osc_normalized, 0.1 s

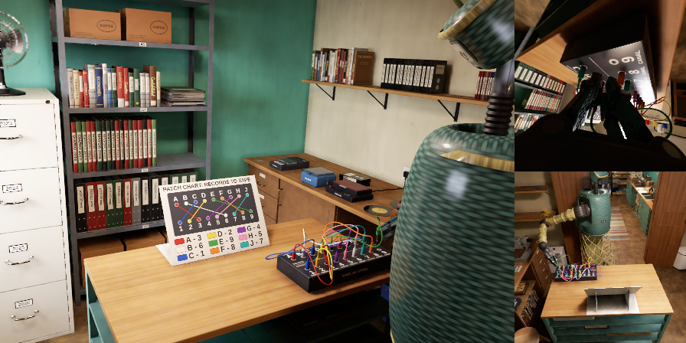R 381 -649 945, 72 26 -64, -33 94 1, 13. Camera 12 920 1575, 50 -82 -26, -84 -53 5

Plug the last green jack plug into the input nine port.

[-0.023, 0.010, -0.034, 0.000, 0.000, 0.000, 1.00]
